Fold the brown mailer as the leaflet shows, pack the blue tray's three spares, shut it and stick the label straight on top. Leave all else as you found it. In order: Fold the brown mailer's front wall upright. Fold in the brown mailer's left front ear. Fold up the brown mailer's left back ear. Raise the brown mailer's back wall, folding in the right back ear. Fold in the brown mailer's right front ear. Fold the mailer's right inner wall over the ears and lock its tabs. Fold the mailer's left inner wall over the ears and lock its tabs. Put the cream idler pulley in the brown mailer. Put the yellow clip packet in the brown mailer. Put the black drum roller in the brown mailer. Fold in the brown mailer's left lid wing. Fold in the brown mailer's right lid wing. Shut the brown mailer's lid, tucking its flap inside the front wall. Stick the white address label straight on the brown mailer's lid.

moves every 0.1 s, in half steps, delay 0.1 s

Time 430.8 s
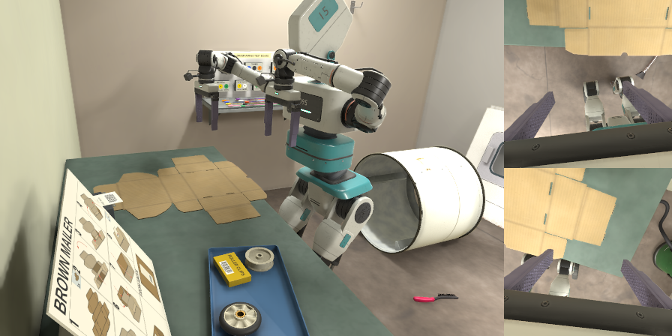C522 R457605621500600500446501584128e472549694 L528596553500600500445500584128e584542504

hold
B500500502
B500500509
B500500517
B500500526
L502500499 B500500534
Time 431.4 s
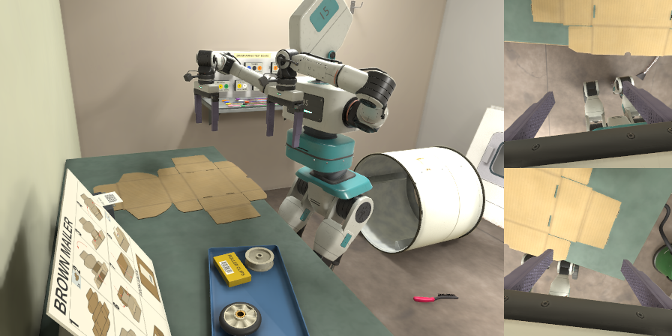C522 R458605615500600500442501581128e469549689 L532596550500600500441500581128e590542505

R501500497 B500500542
B500500549
B500500555
B500500561
B500500567
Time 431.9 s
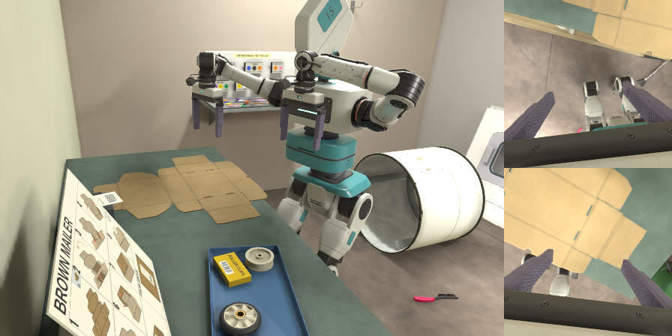C522 R462605593501600500429501570128e461549671 L546596543500600500428500570128e608542507

L502500499 B500500571
B500500574
B500500577
R502500499 B500500580
B500500581
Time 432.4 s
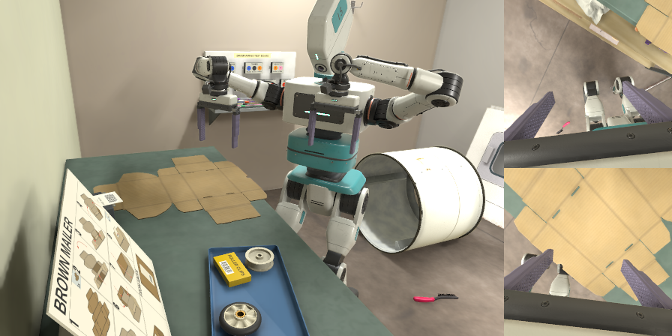C522 R478605557501600500410501544128e454549627 L574596535500600500410500544128e647542522

B500500580
B500500579
B500500577
B500500575
B500500571
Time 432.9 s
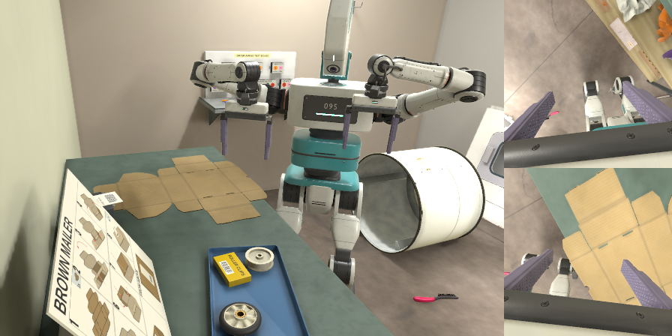C522 R505605528501600500401500516128e460549587 L603596536500600500401500515128e676542546

B500500567
B500500562
B500500555
R497500499 B500500548
B500500542
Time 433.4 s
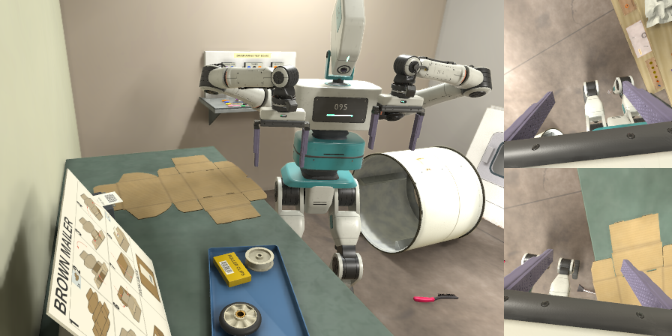C522 R529605513500600500400500493128e472549560 L623596543500600500400500492128e692542569

B500500535
L499500498 B500500526
R498500501 B500500517
L497500499 B500500509
R498500501 B504500503
